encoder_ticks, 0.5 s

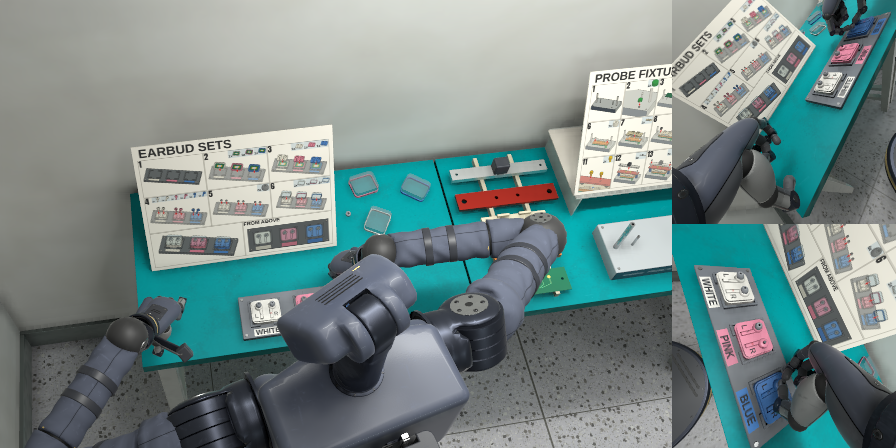R joints 54 57 -87 127 41 -67 53, 374 -174 36, -26 -12 -96, 88 39 -29, 1, tips 17 34 106, 18 56 108, 6 44 68, -10 41 61, -22 41 55. L joints 12 65 -36 128 52 -52 8, 400 215 77, 0 0 -100, -74 67 0, 32, tips 16 -14 108, 16 -79 109, 6 -43 74, -10 -40 66, -21 -39 60. Torso joints 733. Base. Camera -299 273 1659, 44 -26 -86, -39 -92 7
2661,2693,1053,3488,2513,1285,2653,1,17,34,106,18,56,108,6,44,68,-10,41,61,-22,41,55,2183,2790,1641,3506,2644,1460,2143,32,16,-14,108,16,-79,109,6,-43,74,-10,-40,66,-21,-39,60,733,0,0,2048

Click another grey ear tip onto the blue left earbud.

2634,2718,1052,3513,2446,1315,2677,0,17,36,105,18,54,107,6,44,68,-10,41,62,-21,41,55,2182,2791,1641,3508,2642,1460,2144,32,16,-14,108,16,-79,109,6,-43,74,-10,-40,66,-21,-39,59,733,0,0,2048
